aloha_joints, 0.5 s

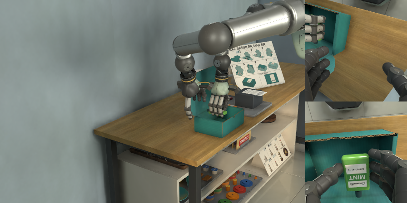R joints 82 -4 -110 81 -69 -5 86, 450 83 850, 1 0 -100, 0 100 0, 42, tips 0 -30 144, 23 29 146, 0 29 146, -23 29 146. L joints 71 71 -87 111 -59 5 49, 466 277 927, 8 -41 -91, -17 89 -42, 92, tips 0 56 145, 23 -54 147, 0 -54 147, -23 -55 147. Torso joints 807. Base. Camera -379 1564 1473, 61 -73 -32, -78 -63 -4
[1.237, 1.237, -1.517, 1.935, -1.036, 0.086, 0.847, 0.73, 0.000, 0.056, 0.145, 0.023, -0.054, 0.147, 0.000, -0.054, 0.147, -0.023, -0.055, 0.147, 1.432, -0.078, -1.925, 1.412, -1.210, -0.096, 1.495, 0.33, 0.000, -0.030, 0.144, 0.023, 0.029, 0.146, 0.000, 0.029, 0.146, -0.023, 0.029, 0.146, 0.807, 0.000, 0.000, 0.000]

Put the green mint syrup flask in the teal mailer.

[1.236, 1.238, -1.517, 1.934, -1.035, 0.087, 0.845, 0.73, 0.000, 0.056, 0.145, 0.023, -0.054, 0.147, 0.000, -0.054, 0.147, -0.023, -0.054, 0.147, 1.353, -0.099, -1.977, 1.320, -1.145, -0.131, 1.434, 0.22, 0.000, -0.023, 0.143, 0.023, 0.024, 0.145, 0.000, 0.025, 0.146, -0.023, 0.026, 0.145, 0.807, 0.000, 0.000, 0.000]
